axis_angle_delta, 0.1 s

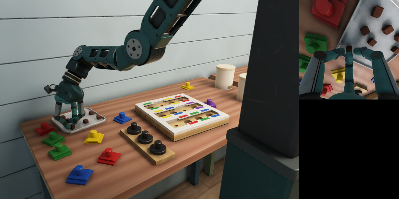R 484 274 27, 0 0 -100, 23 -97 0, 18, tips 0 -21 152, 19 11 152, 8 -5 136. Base. Camera -286 366 411, 82 -43 -37, -46 -89 0

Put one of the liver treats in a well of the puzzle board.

position: 0.1 0.0 -0.6; rotation: 0.04 -0.90 0.43 0.1; gripper: 1.8; thumb: 0.0 0.0 0.0; index: 0.0 0.0 0.0; middle: 0.0 0.0 0.0
base: 0.0 0.0 0.0
